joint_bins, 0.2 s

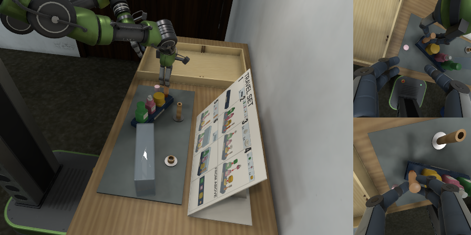R joints -41 44 29 31 -50 121, 541 225 112, -1 -8 -100, -10 -99 8, 9, tips 0 -12 143, 12 15 146, -12 12 145. L joints 34 -15 118 57 -98 74, 420 284 204, 41 -11 -90, 21 -95 22, 48, tips 0 33 145, 12 -32 147, -12 -32 147. Torso joints 759. Base. Camera 653 -553 713, -5 69 -72, 99 13 5

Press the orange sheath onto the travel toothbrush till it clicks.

128 123 141 125 122 133 20 128 116 133 128 138 131 128 138 131 128 127 129 128 128 128 78 128 127 128 128 128 128 128 128 128 128 128 128 128
